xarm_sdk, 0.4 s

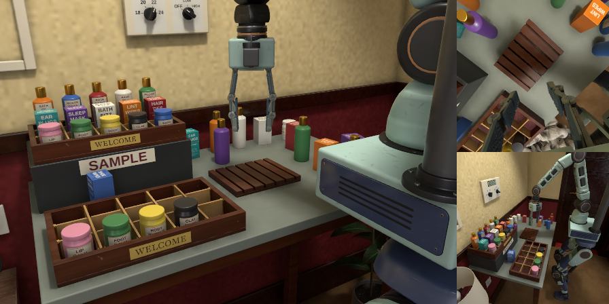R 403 89 968, 0 0 -100, -57 -82 0, 62. Base. Camera -311 536 1192, 83 -45 -33, -48 -88 -2
arm.set_servo_cartesian([402.6, 88.9, 968.3, -180.0, 0.0, -34.4])
arm.set_gripper_position(381)
base.move(0.0, 0.0, 0.0)

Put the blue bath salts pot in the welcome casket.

arm.set_servo_cartesian([398.6, -23.7, 968.5, -179.9, -0.2, -68.8])
base.move(-0.1, -0.2, 0.0)
